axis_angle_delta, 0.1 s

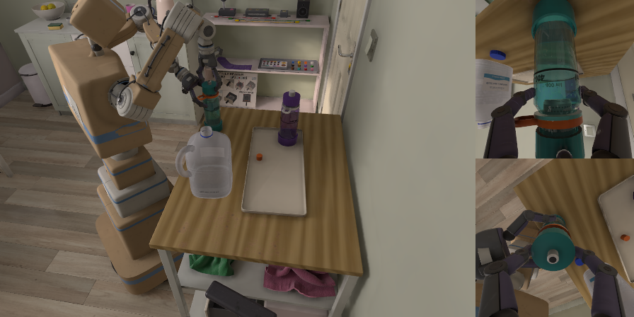R 393 -150 218, 0 0 -100, 22 -98 0, 59, tips 0 -40 146, 0 35 146. L 389 -146 145, 30 -78 -55, 94 35 1, 65, tips 0 45 146, 0 -37 146. Base. Camera -199 -1179 847, 43 62 -66, 81 -59 -3

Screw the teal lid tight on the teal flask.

right position: -0.2 0.0 0.1; rotation: 0.00 0.00 -1.00 29.5; gripper: 4.4; thumb: 0.0 3.7 -1.1; index: 0.0 -5.1 -2.3
left position: 0.0 0.0 0.0; rotation: -0.08 -0.58 0.81 0.1; gripper: 5.0; thumb: 0.0 -3.7 -0.9; index: 0.0 5.2 -2.4
base: 0.0 0.0 0.0
